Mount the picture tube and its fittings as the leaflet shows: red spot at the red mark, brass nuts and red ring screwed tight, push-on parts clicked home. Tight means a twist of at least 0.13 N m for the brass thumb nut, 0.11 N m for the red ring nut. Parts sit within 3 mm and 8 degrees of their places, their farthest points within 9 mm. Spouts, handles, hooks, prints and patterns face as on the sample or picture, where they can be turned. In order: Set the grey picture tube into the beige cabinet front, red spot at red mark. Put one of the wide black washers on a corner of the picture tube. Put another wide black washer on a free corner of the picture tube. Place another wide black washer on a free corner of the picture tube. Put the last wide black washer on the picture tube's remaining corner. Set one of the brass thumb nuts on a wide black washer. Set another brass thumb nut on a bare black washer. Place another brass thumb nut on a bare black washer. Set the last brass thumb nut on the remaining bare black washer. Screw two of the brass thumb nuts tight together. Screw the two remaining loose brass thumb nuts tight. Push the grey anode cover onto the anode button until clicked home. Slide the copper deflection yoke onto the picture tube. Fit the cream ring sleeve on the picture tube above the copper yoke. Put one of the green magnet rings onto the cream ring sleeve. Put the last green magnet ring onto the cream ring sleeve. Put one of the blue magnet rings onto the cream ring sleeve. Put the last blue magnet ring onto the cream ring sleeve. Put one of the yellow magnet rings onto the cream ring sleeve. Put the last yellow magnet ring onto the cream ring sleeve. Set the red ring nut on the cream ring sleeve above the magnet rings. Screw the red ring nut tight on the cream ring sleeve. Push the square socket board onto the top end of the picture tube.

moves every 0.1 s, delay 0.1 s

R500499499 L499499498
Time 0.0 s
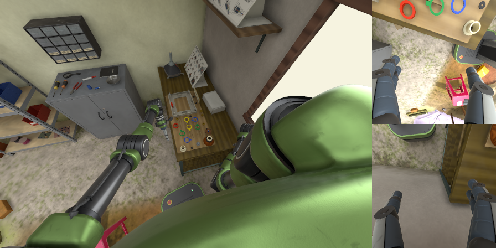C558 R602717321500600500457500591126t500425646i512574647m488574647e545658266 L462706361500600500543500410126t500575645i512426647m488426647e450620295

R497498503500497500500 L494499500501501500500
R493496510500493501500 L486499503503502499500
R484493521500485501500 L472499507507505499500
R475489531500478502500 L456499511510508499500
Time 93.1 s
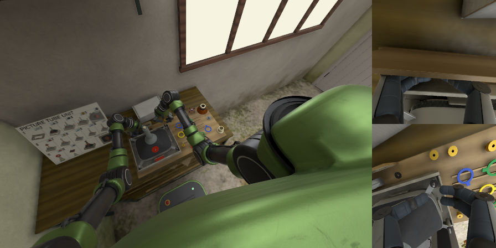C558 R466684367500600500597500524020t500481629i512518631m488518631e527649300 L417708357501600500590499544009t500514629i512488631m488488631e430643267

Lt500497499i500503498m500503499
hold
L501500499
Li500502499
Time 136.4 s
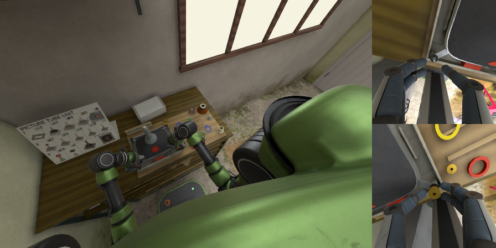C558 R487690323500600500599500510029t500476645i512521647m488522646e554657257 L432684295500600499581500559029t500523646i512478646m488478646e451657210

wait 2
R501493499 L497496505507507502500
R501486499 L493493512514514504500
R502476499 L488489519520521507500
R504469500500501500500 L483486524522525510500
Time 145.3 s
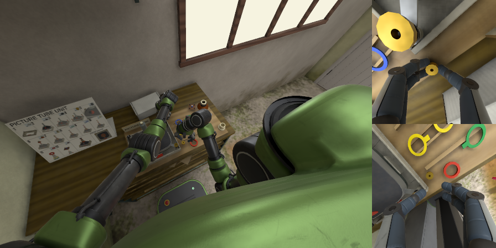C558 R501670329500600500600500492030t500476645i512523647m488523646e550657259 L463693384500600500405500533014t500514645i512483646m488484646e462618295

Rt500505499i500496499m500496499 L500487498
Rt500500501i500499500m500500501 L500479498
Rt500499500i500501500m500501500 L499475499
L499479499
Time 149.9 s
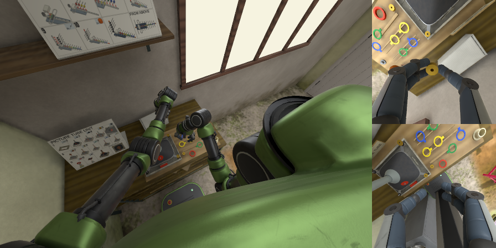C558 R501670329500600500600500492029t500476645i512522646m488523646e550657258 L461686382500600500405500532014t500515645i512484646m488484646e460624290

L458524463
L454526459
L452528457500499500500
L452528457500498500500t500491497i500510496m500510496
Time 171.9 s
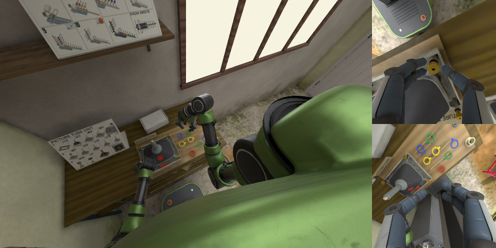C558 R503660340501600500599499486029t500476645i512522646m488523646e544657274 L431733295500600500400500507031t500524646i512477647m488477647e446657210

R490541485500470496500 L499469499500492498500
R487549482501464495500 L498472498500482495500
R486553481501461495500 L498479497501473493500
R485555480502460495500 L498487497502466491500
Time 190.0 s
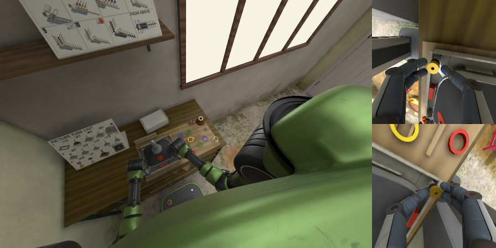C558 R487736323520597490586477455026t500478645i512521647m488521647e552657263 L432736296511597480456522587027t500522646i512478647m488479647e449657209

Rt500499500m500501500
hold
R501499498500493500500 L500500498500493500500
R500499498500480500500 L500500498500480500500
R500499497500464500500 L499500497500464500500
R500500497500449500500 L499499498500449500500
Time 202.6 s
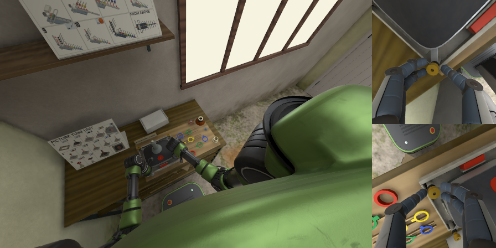C558 R488736323478597495405477478026t500478645i512521646m488521647e547658267 L433736295479597509590523463027t500522646i512478647m488479647e448657215

R500500501500433500500 L501499502500432499500
R499500501501432500500 L500500501500433500500
R499499501501432500500 L500500501500433500500
R498499500501432500500 L500500501500433500500
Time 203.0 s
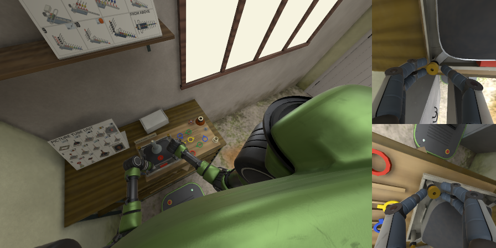C558 R488736323487597481445477420026t500478645i512521646m488521647e549658265 L432736296479597492591523535027t500522646i512478647m488479647e449657213

R498499500501433500500 L499499501501433500500
R499499500501437500500 L499499501501436500500
R499499500501444500500 L499499501501443500500
R499499500501457500500 L500500500501457500500
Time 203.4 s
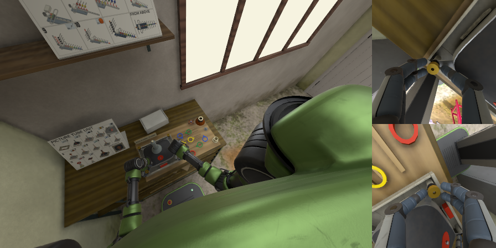C558 R487736323504597477514477404026t500478645i512521646m488521647e551657264 L432736296490597479544523587027t500522646i512478647m488479647e449657210

R500500500501474500500 L501500500501474500500
hold
hold
hold
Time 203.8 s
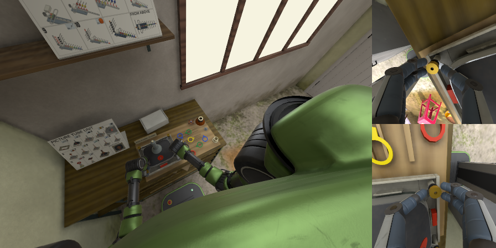C558 R487736323512597481549478416026t500478645i512521646m488521647e552657263 L432736296498597478508522597027t500522646i512478647m488479647e449657209

L500499499
Rt500504500i500496500m500496500 Lt500495500i500505500m500504500
Rt500505500m500495500 Lm500505500
R501499499t500505500i500496500m500495500 Lt500495500i500505500m500505500
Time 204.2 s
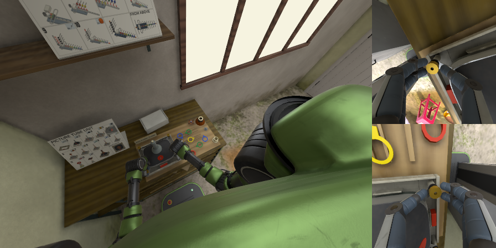C558 R487736323512597481549478416021t500481645i512519646m488518647e552657263 L432736296498597478508522597021t500519646i512481647m488481647e449657209

Rt500505500i500496500m500495500 Lt500494500i500506500m500505500
Rt500499500i500495500m500499500 Lt500499500i500501500m500505500
Rt500502499i500499499m500499499 Lt500497499i500503499m500502499
Rt500506498i500498499m500496499 L501500499t500494497i500505498m500504498
Rt500510497i500496498m500494498 Lt500490496i500507497m500506497
Rt500510496i500495498m500493498 Li500507497
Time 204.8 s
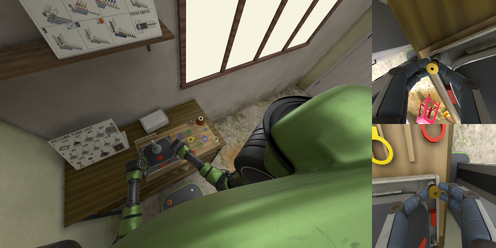C558 R487736323512597481549478416018t500482646i512517646m488516647e552657263 L432736296498597478508522597016t500517646i512483647m488484647e449657209

Ri500494498
Rt500509497 Li500508497
hold
R501499499500502500500 L501499499500503500500
R502499499500513500500 L501499499500514500500
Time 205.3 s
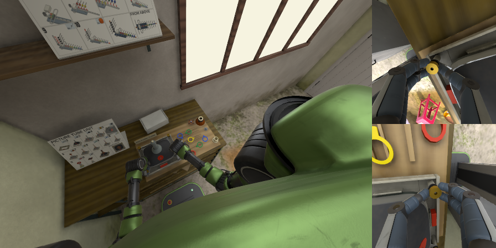C558 R487736323512598481549478416016t500483645i512516646m488516647e552657263 L432736296498598478508522597016t500517645i512483647m488485646e449657209

R502499499500528500500 L502499499500528500500
R503499499500544501500 L503499498500544500500
R503499499500556501500 L503499498500556500500
R504500499500563500500 L503499498500563500500
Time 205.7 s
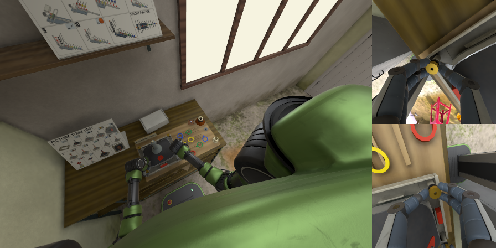C558 R488736323507597479528478407016t500482645i512516646m488516647e552657263 L432736296493597479531523592016t500517645i512483647m488485646e449657209

R503500498500567500500 L503499497500566500500
R503499498501568500500 L502499497501567499500
R503499497501569500500 L502499497501568499500
R503499497500569499500 L501499498500568499500
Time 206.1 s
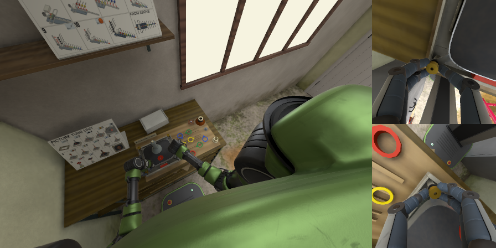C558 R488736323490597479461477411016t500482645i512515646m488516647e550657264 L433736295480597488583523550016t500516645i512483647m488485646e449657211

R502499497500568499500 L501499498500568500500
R502499497500568499500 L500499498500568500500
R501499496500568500500 L500499498500568500500
R501499496500568500500 L499499498500568500500
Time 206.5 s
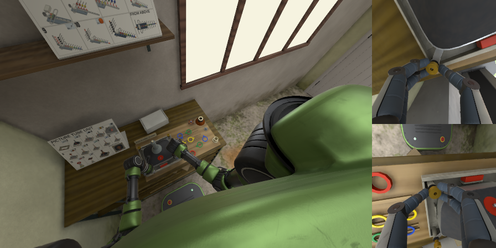C558 R488736323478597494407478470016t500482645i512515646m488516647e548658266 L433736295478597507593523471015t500516645i512483647m488484646e448657214

R500499496499568500500 L499499499500567500500
R500499496499568500500 L499499499500567500500
R499499496499568500500 L499499500500568500500
R499499497499568500500 L499499500500568500500
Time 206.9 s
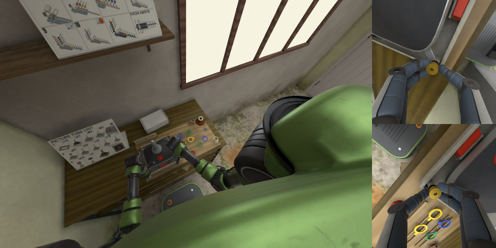C558 R488736322480597511412477541016t500483645i512515646m488516647e547658268 L432736295489597520549523416015t500516645i512484646m488484646e448658216

R498499497500568501500 L499499501500568501500
R498499498500568501500 L499499501500568501500
R498499498500568501500 L499499501500568501500
R498499499499568501500 L499499502500569501500i500506498
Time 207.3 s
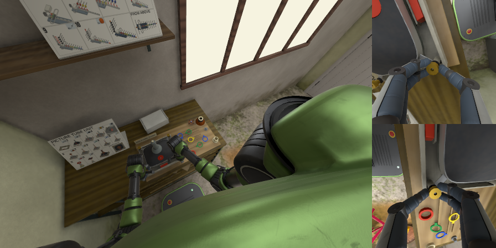C558 R488736322490597521455477586016t500483645i512515646m488516647e547658268 L432736295504597523488523404015t500517645i512484646m488485646e448658216

R498499499500568501500 L500499502500569501500
R498499500500568501500t500508497i500498499 L500499502501569501500
R498499500500567501500t500507498m500494498 L501499502501568501500
R498499501500567501500t500508497 L501499502501568501500
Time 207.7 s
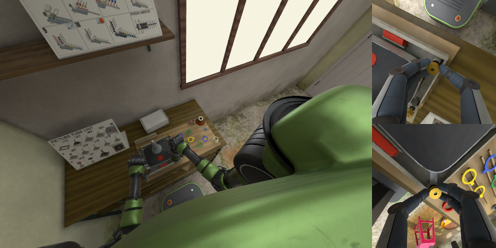C558 R488736322507597522526476594016t500483645i512515646m488516647e548658266 L432736295519597514425524438015t500518645i512485646m488485646e448657215

R499499501500567501500t500509497i500496499m500493497 L501499502501568501500
R499499501501568501500 L502499502501569501500i500504499m500504499
R500499502501568501500m500492497 L502499502502569501500
R500499502501568501500 L503499502502569501500
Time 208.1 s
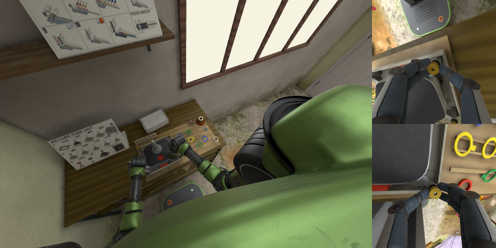C558 R487736322521597510587476543016t500483645i512515646m488516647e550657264 L432736295523597496404524515016t500518646i512485646m488486646e448657212

R501499502501566501500t500508497i500497499m500493497 L503499502502567501500
R501499501501560501500t500509497i500496499m500492497 L503499502502560501500
R501499501501551501500 L503499501502551500500
R501499500501534501500 L502499501501534500500
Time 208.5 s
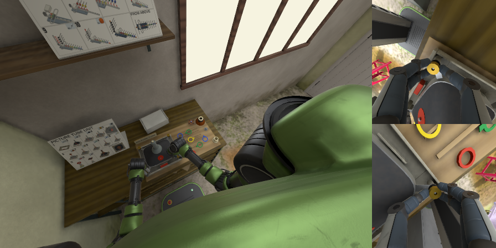C558 R487736323523597494594477475016t500483645i512515646m488516646e552657263 L432736296515597482437523574016t500518646i512485646m488486646e449657210

L502499500501519500500
Rt500506498i500498499m500495498
R501499499500502500500
hold
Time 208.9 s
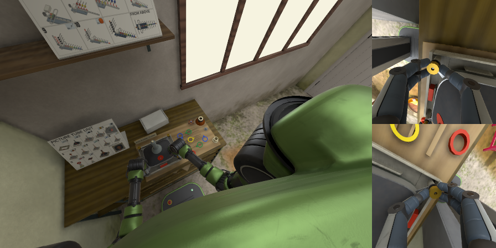C558 R487736323520597490587478455016t500483645i512516646m488516646e552657262 L432736296510597480455523586016t500518645i512485647m488486646e449657209

Rm500494498
Rt500503499i500499500m500497499 Lt500495498i500503499m500502499
Rt500501500i500500501m500499500 Lt500501500i500501500m500501500
Rt500499500i500502500m500502500 Lt500502500i500498500m500499500
Rt500497500i500503500m500503500 Lt500502500i500497500m500497500
Rt500497500i500504500m500504500 Lt500503500i500495500m500495500
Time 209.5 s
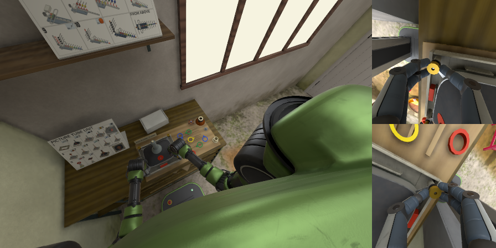C558 R487736323520597490586478455019t500481646i512517647m488517647e552657262 L432736296510597480456523587018t500520646i512484647m488485646e449657209

Ri500503500m500503500 Lt500503500
Rt500498500 L500500500
Ri500501500 Lt500501500i500498500m500498500
R500500499i500501500 Lm500498500
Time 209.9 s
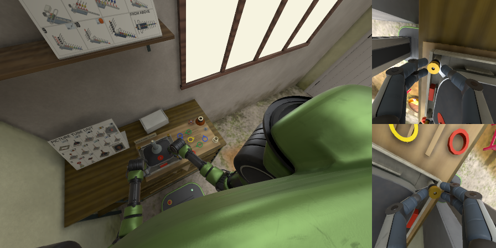C558 R487736323520597490586477455025t500478646i512520647m488521647e552657263 L432736296510597480456523587026t500523646i512480647m488481647e448657209

hold
R500500499500493500500 L500499499500493500500
R500500498500480500500 L500499499500480500500
R500500497500464500500 L500499498500464500500
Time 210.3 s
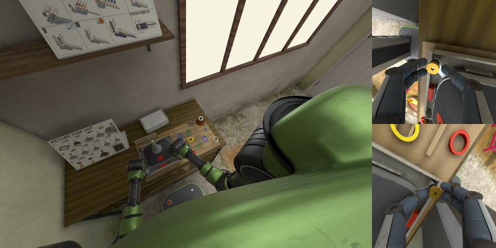C558 R487736323521597491589477461026t500478645i512521647m488521647e552657263 L432736296512597481450523583028t500523646i512478647m488479647e448657210

R500500497500449500500 L499500498500449500500
R500500497500440500500t500499500 L499500497500440500500
R501499497500435500500 L499500497500435501500
R501499497499433500500 L499499497500433501500
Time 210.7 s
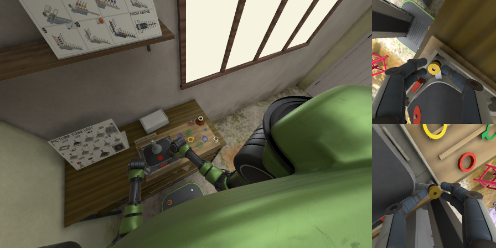C558 R487736323523597503597477509026t500478645i512521647m488521647e551657263 L432736296521597489416524548028t500523646i512478647m488479647e448657210

R501499497499432500500 L499499498500432501500
R501499497499432500500 L499499498500432501500
R501500497499432500500 L500499498500432501500
R502500498499433500500 L501499497500432500500
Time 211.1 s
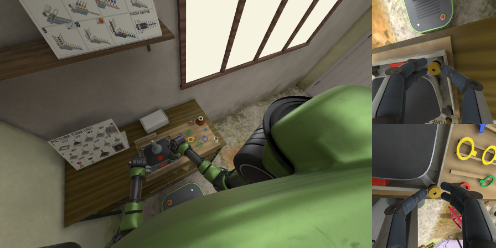C558 R488736322514597519557476578027t500477645i512521647m488521647e549658265 L432736295522597508408523469028t500523646i512478647m488479647e448657213

R502499498499433500500 L502499497500433500500
R503499498499433500500 L502499497500433500500
R502499499499432500500 L502499498499433500500
R502500499499432500500 L502500498499432500500
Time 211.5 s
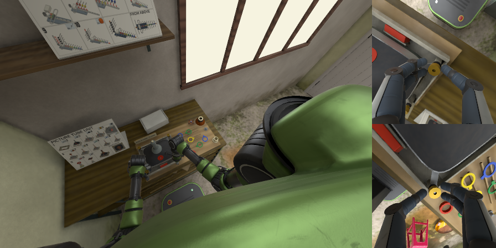C558 R488736322500597523498477597027t500477645i512521647m488521647e547658267 L432736295513597520446524420028t500523646i512478647m488479647e447657215

R502500500500433500500 L502500498499432500500
R503500500500433499500 L502500498499433500500
R503499500500433499500 L502499499499433499500
R502499500500432499500 L502499499500433499500
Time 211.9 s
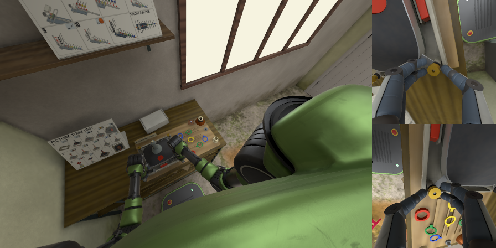C558 R488736322483597516426477563027t500477645i512521647m488521647e546658268 L432736295494597522524523406028t500523646i512478647m488479647e447658217

R502499501500432499500 L503499500500432499500
R501499501500432499500 L503500500500432500500
R501499501500432499500 L502500500499432500500
R500499501500433499500 L502500500499432499500
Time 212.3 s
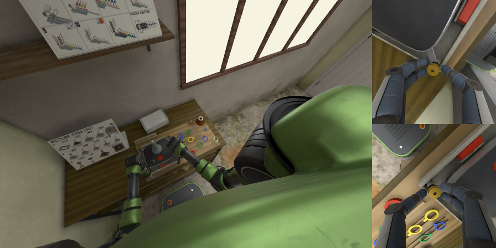C558 R488736323477597502403477505027t500477645i512521647m488521647e547658267 L433736295482597515576523440028t500523646i512478647m488479647e448658216

R500500501500433499500 L502499501500433499500
R500500502500433499500 L501499501500433499500
R500500501500432499500 L501499502500433500500
R499499501501432499500 L500499502500432500500
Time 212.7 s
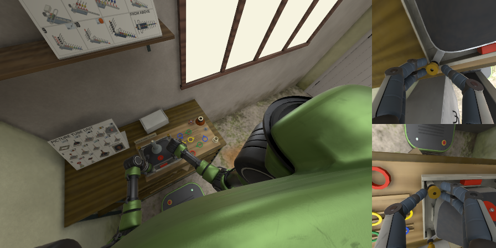C558 R488736323482597485425477438027t500477645i512521647m488521647e548658266 L433736296478597498597523507028t500523646i512478647m488479647e448657214

R499499500501432500500 L500499501501432500500
R498499500501433500500 L500499501501432500500
R499499500500433500500 L499500500501433500500
R499500500501437500500 L499499501501437500500
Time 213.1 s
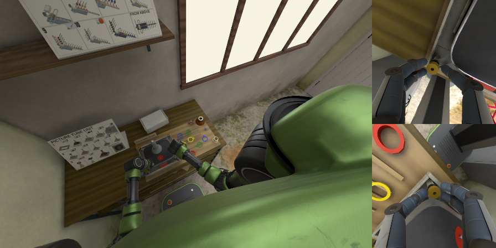C558 R487736323497597477488477403027t500477645i512521647m488521647e550657264 L433736296485597482566523572028t500524646i512478647m488479647e449657211

R499500500501443500500 L497499503501444501500t500499500
R498500500501457500500 L494499505502457501500t500498500
R497500501501474500500 L494499504502473501500t500498499
R498500501500488500500 L493499503
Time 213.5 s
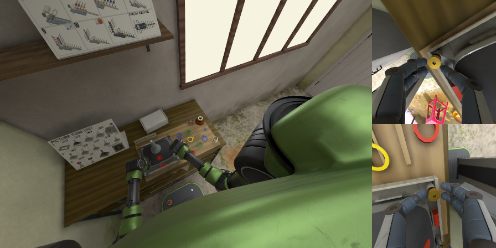C558 R487736323511597480544478413027t500477645i512521647m488521647e550657264 L432736296497597478516522596027t500522646i512478647m488479647e448657210

hold
Lt500501500
hold
hold
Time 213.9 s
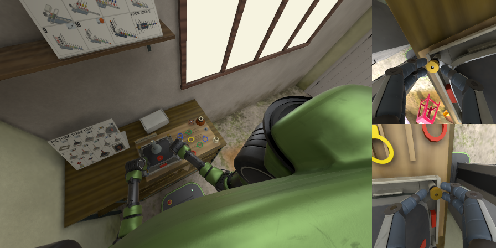C558 R488736323512597481549478416027t500477645i512521647m488521647e552657263 L432736296499598478508522597027t500522645i512478647m488479647e449657209

R500499498 L499500500
R498499499 L495500501
R496500499 L492500501
R496500498 L492500500
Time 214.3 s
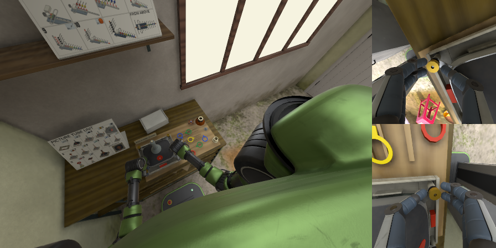C558 R487736323512597481549478416027t500477645i512521647m488521647e551657263 L431736297499598478508522597027t500523645i512478647m488479647e449657210

hold
R499499498
L500499499
hold
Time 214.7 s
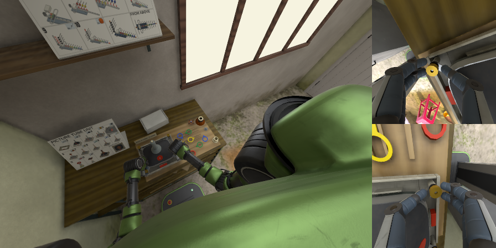C558 R486736323512597481549478416027t500477645i512521647m488521647e551657263 L430736297499598478508522597027t500523645i512478647m488479647e449657210

hold
Rt500504500i500496500m500495500 Lt500497500i500505500m500504500
Rt500505500i500495500 Lt500496500i500506500m500505500
Rt500505500i500495500m500495500 Lt500496500i500506500m500505500
Rt500505500i500499500m500494500 Lt500496501i500506500m500499500
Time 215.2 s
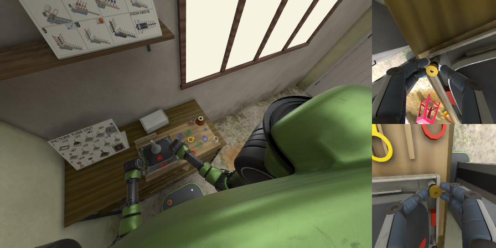C558 R486736323512597481549477416020t500481645i512519647m488517647e551657263 L430736297499598478508522597021t500520645i512483647m488481647e449657210

Rt500505500m500494500 Lt500496501i500506500
Rt500501499i500497499m500498499 Lt500501500i500506499
Rt500504498i500494498m500497498 Lt500501499i500506499
Rt500506497i500493497m500495497 L500500499t500495498i500503499m500504499
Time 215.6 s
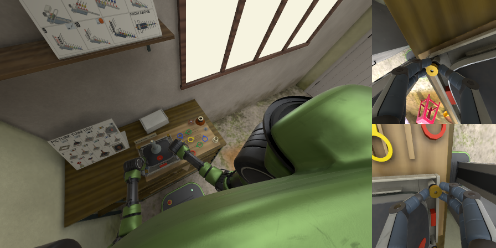C558 R486736323512597481549477416017t500483645i512518647m488516647e551657263 L430736297499598478508522597018t500518645i512488647m488479647e449657210

Ri500493498 Lt500492498i500504498m500506498
Lt500494499m500504499
Li500504498m500504499
Lt500494498i500505498m500505499
Li500506498
Lt500493498
R501499500500502500500 L500499499500502500500m500506498
R501499500500513500500 L501499499500514500500
R502499500500528500500 L502500499499528500500
